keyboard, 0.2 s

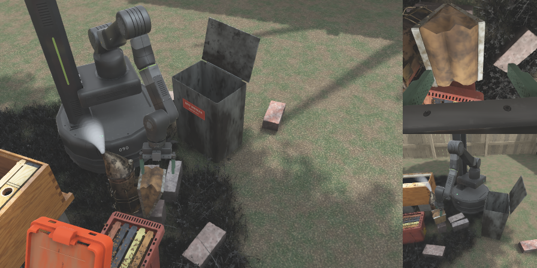R -202 1111 964, -5 97 -23, 100 6 3, 110. Camera 1471, -2 69 73, 100 2 0

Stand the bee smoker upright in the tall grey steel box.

> a14 f6 s19 e4 j8
